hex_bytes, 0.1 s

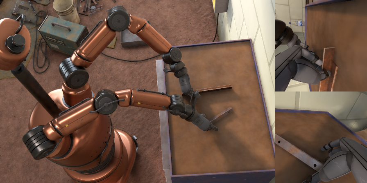R 136 1507 588, 42 86 28, 57 -1 -82, 56, tips 11 -9 104, 13 83 105, 5 36 62, -8 34 56. L 69 1503 741, 55 83 -8, 4 6 100, 0, tips 12 -32 104, 18 -43 106, 3 -43 104, -11 -39 102. Camera 1518, -12 88 45, 99 13 0

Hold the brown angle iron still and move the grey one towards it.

7B07C17B886180A78C5668177E57F88048567F98008008008008008008007FF800800800800FFF800800800800800800800800800800800800
